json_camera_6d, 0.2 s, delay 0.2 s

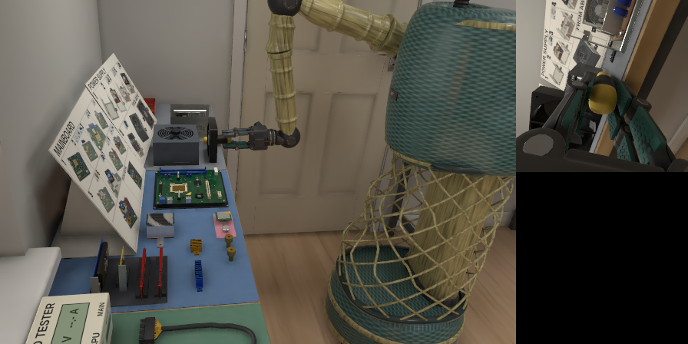R -112 -120 1584, -98 6 -16, -3 89 46, 29. Base. Camera 638, 7 -89 -45
{"arm": {"position": [-0.112, -0.120, 1.584], "rotation": [-0.171, -0.459, 0.872, -0.026, 0.887, 0.461], "gripper": 0.029}, "base": [0.000, 0.000, 0.000]}

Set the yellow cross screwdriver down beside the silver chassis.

{"arm": {"position": [-0.112, -0.118, 1.585], "rotation": [-0.171, -0.459, 0.872, -0.029, 0.887, 0.461], "gripper": 0.001}, "base": [0.000, 0.000, 0.000]}
